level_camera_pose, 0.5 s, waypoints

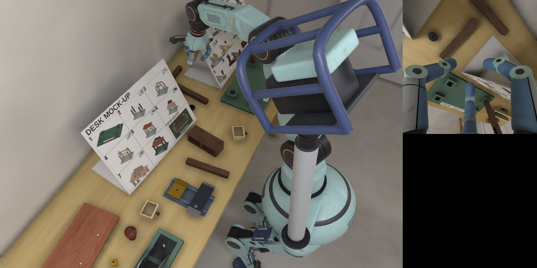R -21 971 1090, -8 99 14, 32 -10 94, 48, tips 0 -32 146, 28 16 147, -27 16 147. Base. Camera 1167, 0 80 59, 100 -1 0
R495743523492599514532490594048t500500500i500500500m500500500 B500500500

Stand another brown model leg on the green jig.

R485779524501600500557499582047
